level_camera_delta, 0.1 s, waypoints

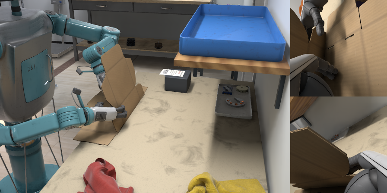R -133 553 1066, 11 23 97, 97 17 -15, 72, tips 15 4 124, 22 88 125, 4 93 125. L -149 598 1192, 22 94 25, -41 -14 90, 96, tips 15 12 123, 21 -108 123, 5 -105 125. Base. Camera 621, 0 43 90, 100 1 0

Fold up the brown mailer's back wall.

R533502481497510511495t500500500i500502500m500491500 L501509503503499501500t500500501i502507502m501502500 B500500500
